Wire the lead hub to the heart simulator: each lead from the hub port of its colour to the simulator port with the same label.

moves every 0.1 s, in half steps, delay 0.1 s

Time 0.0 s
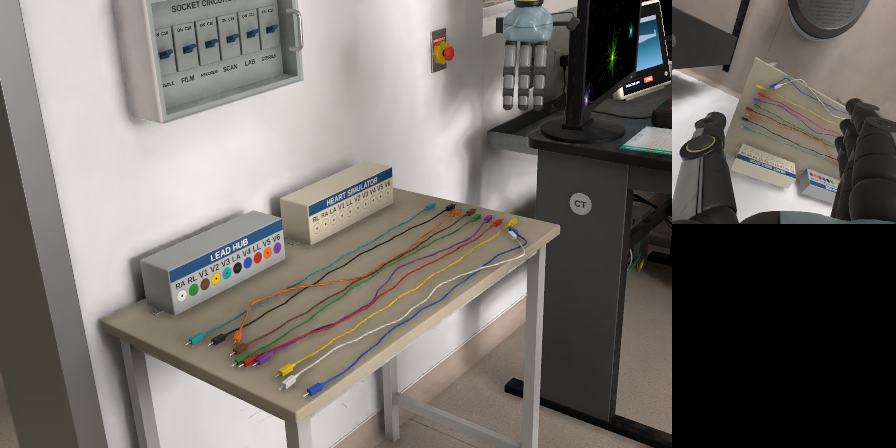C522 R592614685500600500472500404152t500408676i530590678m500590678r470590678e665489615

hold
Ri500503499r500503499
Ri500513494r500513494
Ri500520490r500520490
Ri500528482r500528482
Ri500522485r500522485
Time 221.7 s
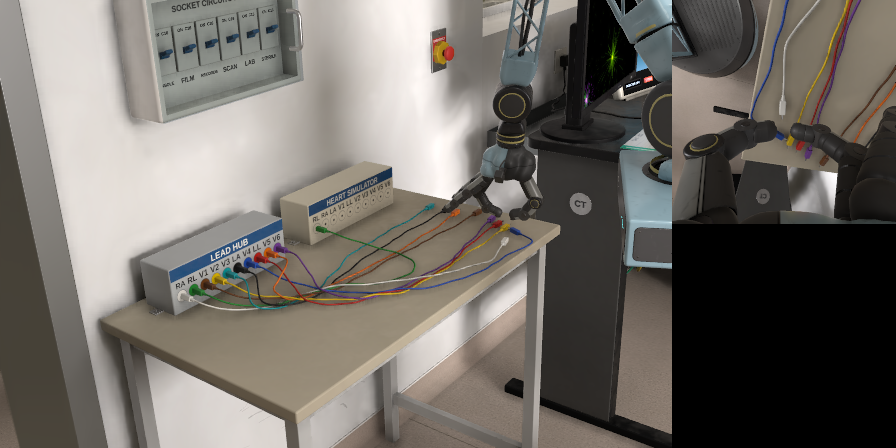C522 R582686683498600509411494545015t500479658i530625657m500518660r470625657e602505655

R494554494500498500500
R498546497
R499540498
R500528500
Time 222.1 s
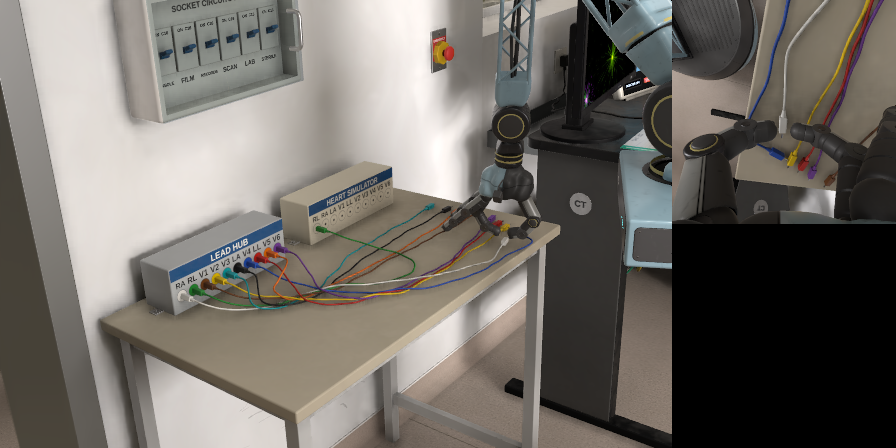C522 R581698682498600508411495545015t500479658i530625657m500518660r470625657e586516659

R501520497
R500510500
R499506498
hold
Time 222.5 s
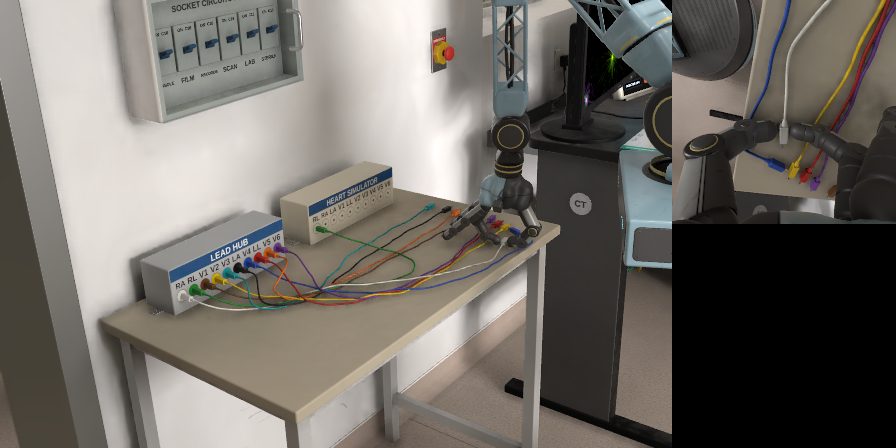C522 R581701682498600508411495545015t500480657i530625657m500518660r470625657e583518659

Rt500503501m500497500
Rt500504501m500495500
Rt500504501
Rt500504501m500495500
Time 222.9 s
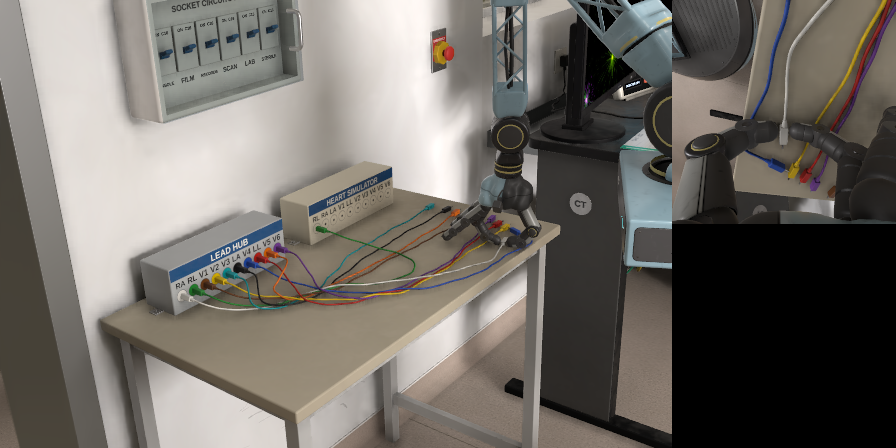C522 R581701682499600509411495545011t500482657i530625657m500516660r470625657e583518659

Rt500499500m500498499
Rt500502499i500498502m500494497r500496503
Rt500504498i500493506m500490495r500493506
Rt500505498i500492507m500490495r500493506
Ri500492507r500492506
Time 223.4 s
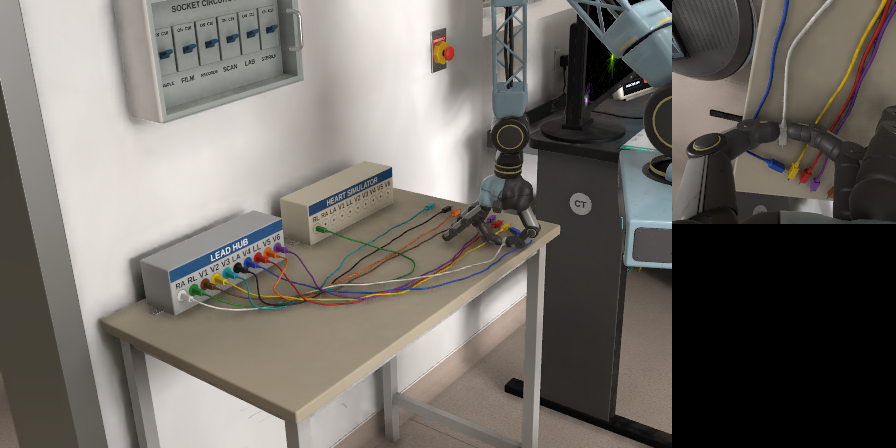C522 R581702682499600509411495545007t500483657i530623659m500513660r470622659e583518659

Rt500505498i500492506r500492506
Ri500491506r500492506
Ri500493505r500492505
Ri500492505r500492505
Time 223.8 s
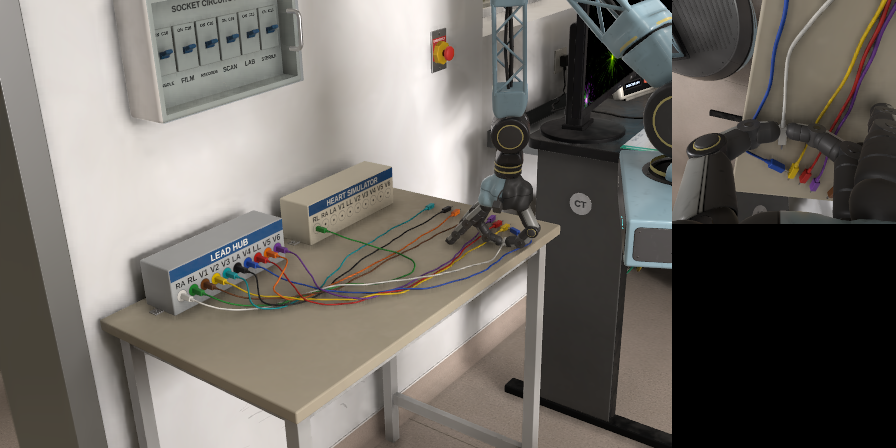C522 R581702682498600509411495545006t500483657i530614666m500512660r470612667e583518659

Rt500507497i500492505m500489494r500492505
R503494501t500511494i500493505m500482489r500492505
R502484499t500513493i500492505m500479487r500492504
R496470501t500513493i500492505r500494503
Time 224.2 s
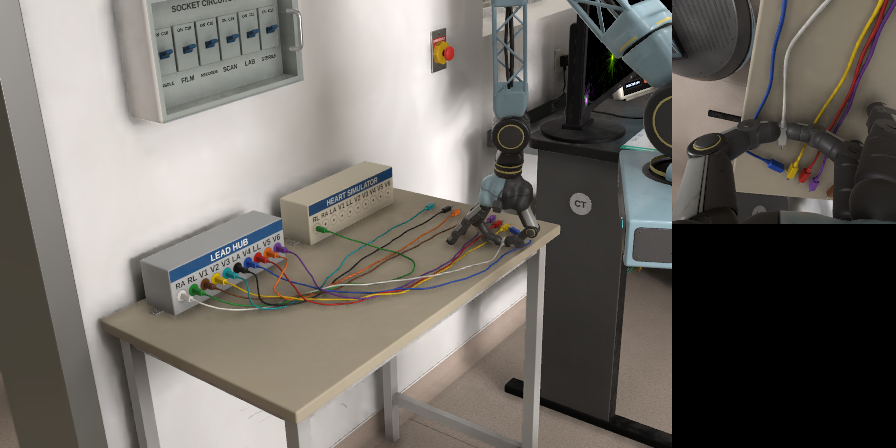C522 R581701682498600509411494545005t500484657i530611668m500512659r470605671e583518659

R486458500499496498500i500496502m500479487r500496502
R465452505498484501500i500496502r500496502
R441452506498472504500i500496502r500496502
R413458510498458508500
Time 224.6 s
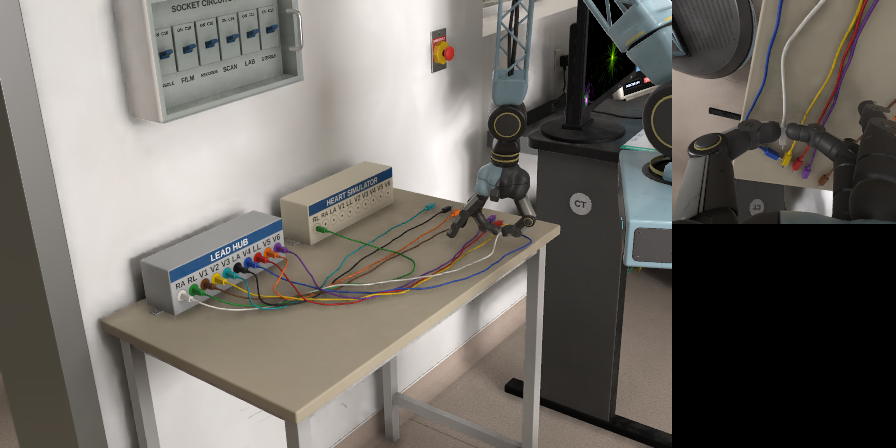C522 R576693682497600508408494538004t500484657i530602673m500512659r470597675e595510658

R392468512497448509500i500496502e572504550
R379480514498442511500e563526568
R373490516498442511500
R369496516496440512500i500498501r500499500
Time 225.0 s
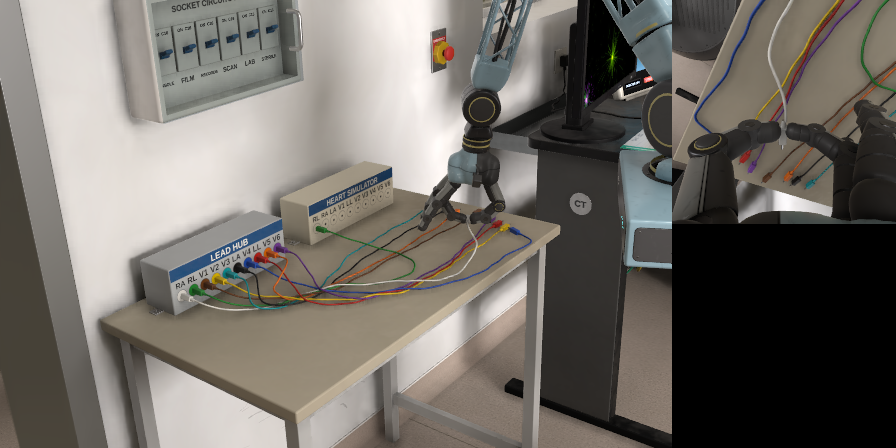C522 R558687684491599505401490509004t500484657i530599675m500512659r470596676e605511665

R370500518496440512500
R372504521497440514500
R372508521497440514500
R374512520497442514500
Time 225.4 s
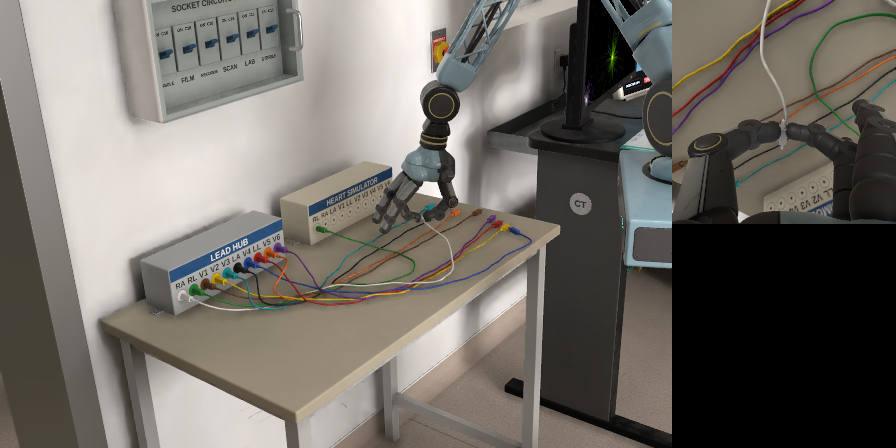C522 R532687688483599497407483468004t500484657i530597676m500512659r470594676e611525682

R381516524498446511500e497616577
R389518524498448511500
R395518527498450511500
R411518529499460510500
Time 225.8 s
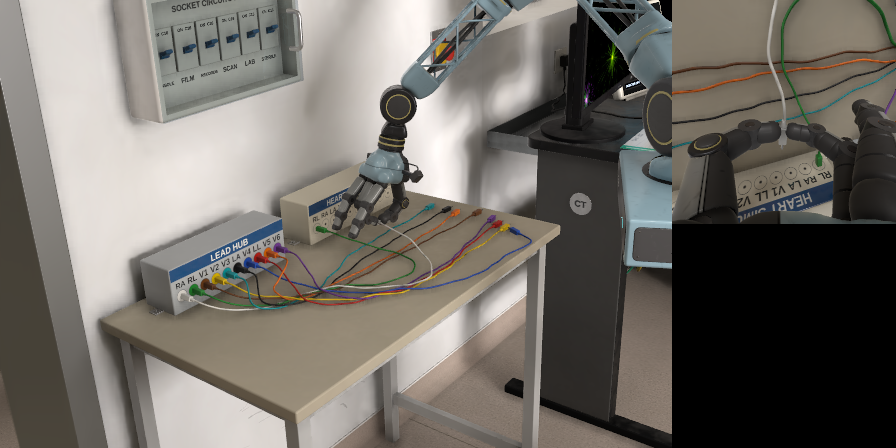C522 R505690692479597486431476432004t500484657i530597676m500512659r470594676e609553700

R427520528500472507500
R448518523501484504500
R465514519
R478508515
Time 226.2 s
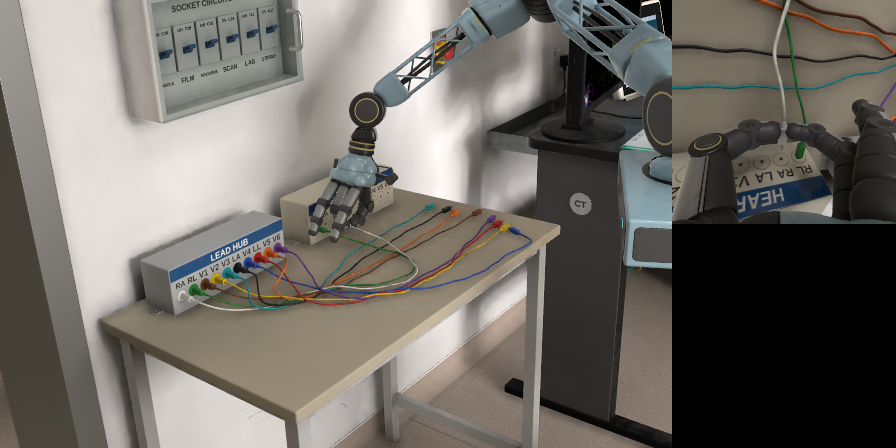C522 R491694698479596481445473421004t500484657i530597676m500512659r470594676e603566703

R487502509
hold
R498500501
R500500500
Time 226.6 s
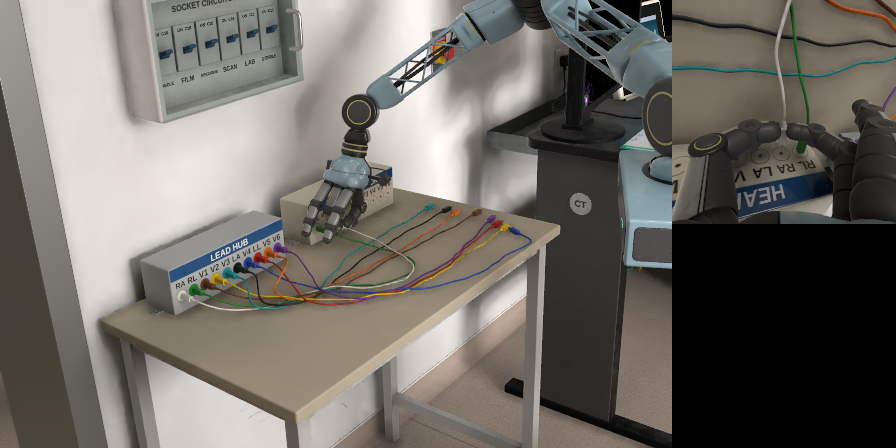C522 R489694699478596482445473421004t500484657i530597676m500512659r470594676e602567703

hold
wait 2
R498500504
R494500506501500502500e503512505
R493500507e502510503
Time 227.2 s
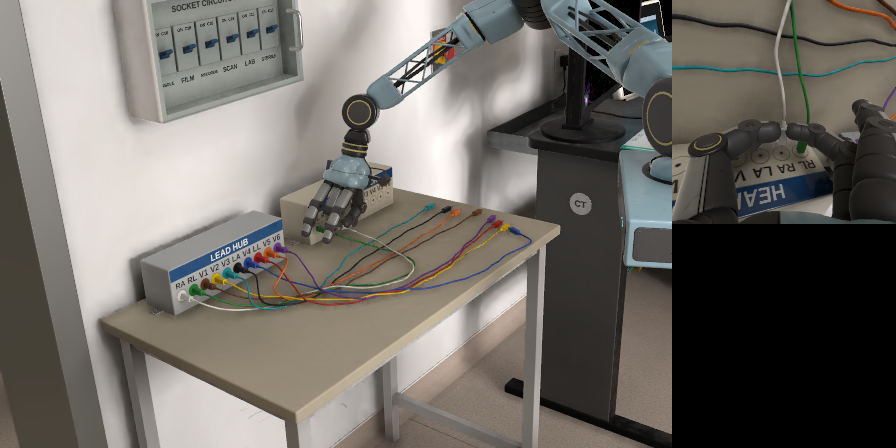C522 R489694700478596482445473421004t500484657i530597676m500512659r470594676e602567703

R493500507
R491498508
R490500507
R491500508
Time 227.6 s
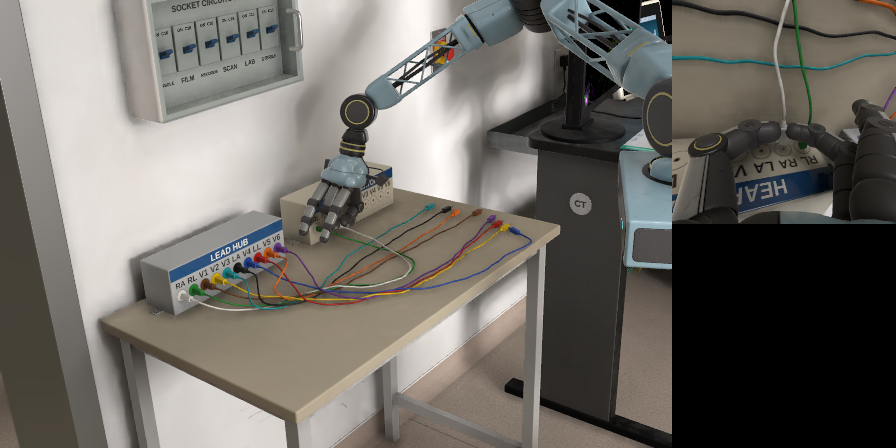C522 R487694701477596482446473421004t500484657i530597676m500512659r470594676e601569704

R491500508
R490500509
hold
hold
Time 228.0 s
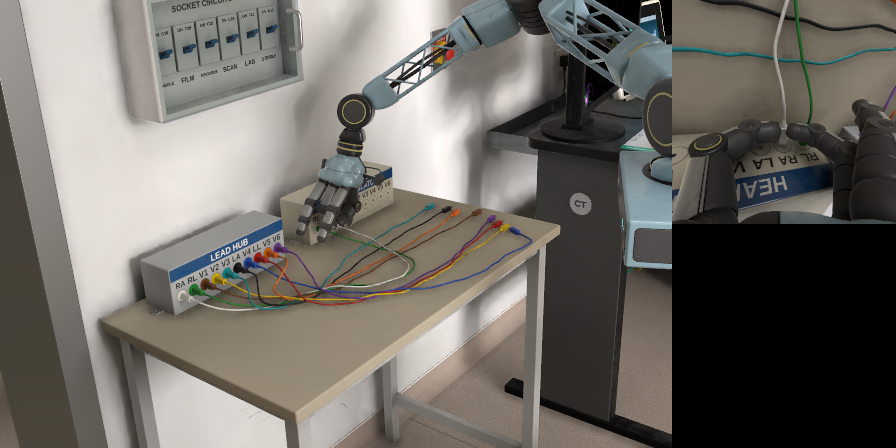C522 R485694702478596482446473421004t500484657i530597676m500512660r470595676e600570703

Ri500499500m500479487
Rt500506497m500489494
R496500505t500499500i500501500m500499500
R499500503i500501500m500500501
R501500502t500499500m500500499
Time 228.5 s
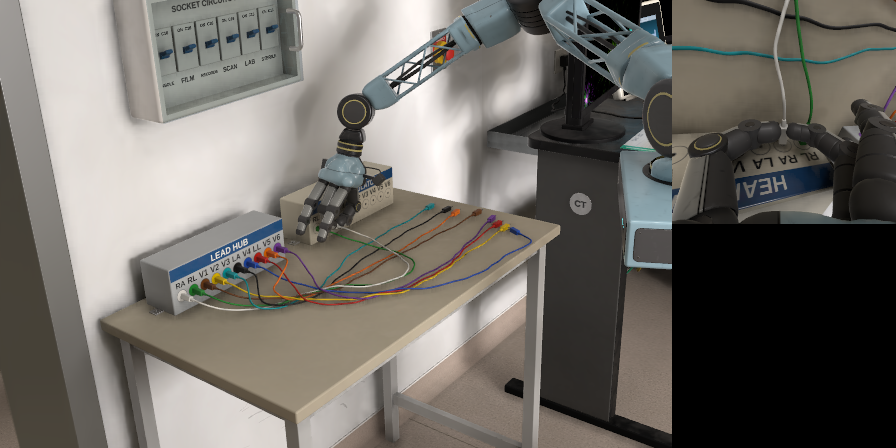C522 R485694702477596483446473421006t500484657i530597676m500514660r470595676e600569703

R504500499t500499500m500500499
R505500497t500498500m500501499
R505502489t500496500m500503499
R506504484t500498500m500500499
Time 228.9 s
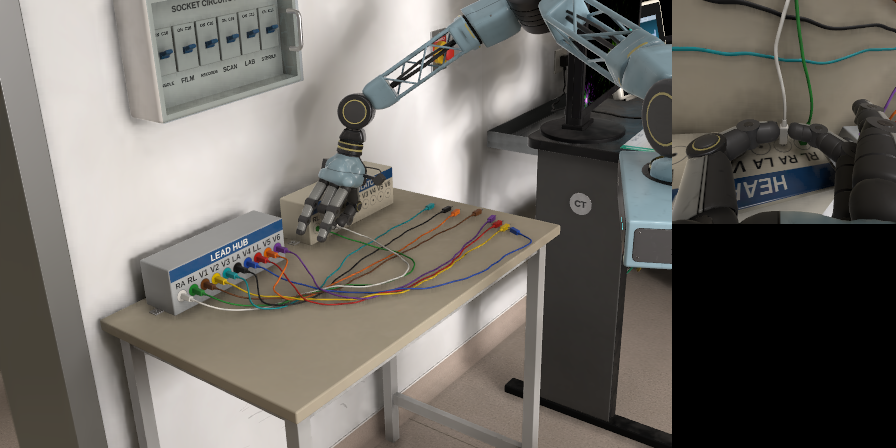C522 R486694702477596483446473421010t500482657i530598676m500515660r470595676e601569703

R509502484502498503500t500500499
R509498489504494507500t500502501i500527481m500499501r500530481
R507498493t500505501m500496501
R502500496
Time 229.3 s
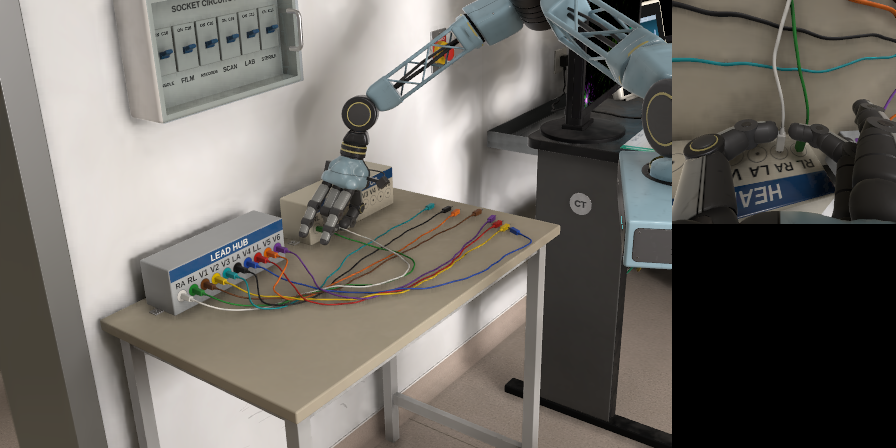C522 R488695699475596484448473419011t500481657i530609669m500515660r470609669e602567703

Rt500504501m500495500
R498498501t500501500m500495500
R497496502t500498500m500495500
R493496504t500502499i500500501m500497498
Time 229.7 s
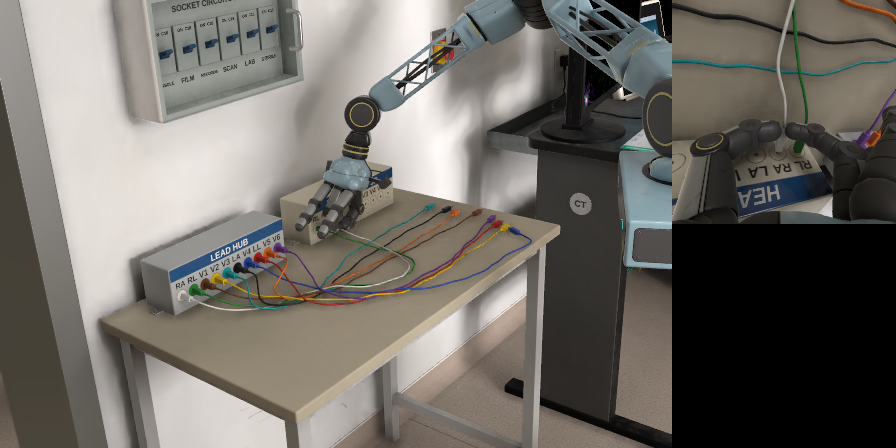C522 R488695699475595484448473419002t500485658i530624657m500510660r470624657e602567703

R491496508t500505498i500496504m500494496r500496503
R486498512501500502500t500509496i500493506m500491494r500492506
R481498515i500493506r500492507
R478496517i500492506m500490495r500492506
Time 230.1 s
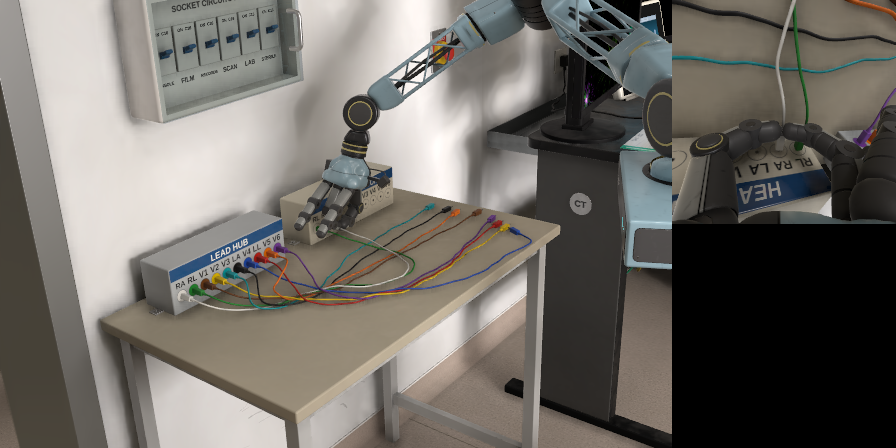C522 R487694700475595484448473419000t500485658i530621660m500508659r470620661e602567703

R478494517t500507496i500492506m500489494r500492506
Rt500508496i500492506
R488496511i500492505m500488493r500498501
R493496504i500492505r500502499
